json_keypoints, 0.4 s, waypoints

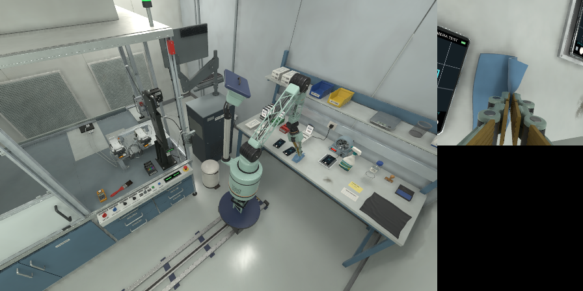R 556 -318 69, -8 -51 -86, -13 -85 52, 4. Base. Camera -970 -416 1450, 57 43 -70, 60 -80 0
{"arm": {"points": [565.0, -256.6, 171.5, 557.1, -307.5, 62.5, 554.0, -327.9, 74.9]}, "base": [0.0, 0.0, 0.000]}

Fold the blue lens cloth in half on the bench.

{"arm": {"points": [570.5, -222.6, 141.7, 559.4, -293.1, 44.4, 556.5, -312.3, 62.1]}, "base": [-0.5, 0.1, 0.001]}
